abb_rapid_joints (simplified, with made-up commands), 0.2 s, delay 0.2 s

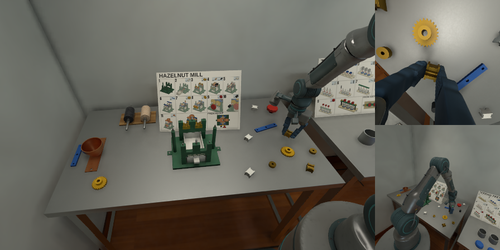R joints 6 38 110 0 31 40, 552 -55 48, 3 0 -100, 73 69 2, 25. Torso joints 192. Base. Camera -80 459 713, 74 -5 -67, -8 -100 -2
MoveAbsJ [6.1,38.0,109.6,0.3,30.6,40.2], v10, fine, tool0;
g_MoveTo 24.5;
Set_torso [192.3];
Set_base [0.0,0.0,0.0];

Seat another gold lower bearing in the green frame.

MoveAbsJ [-4.5,32.0,114.8,0.8,30.1,60.2], v300, fine, tool0;
g_MoveTo 0.0;
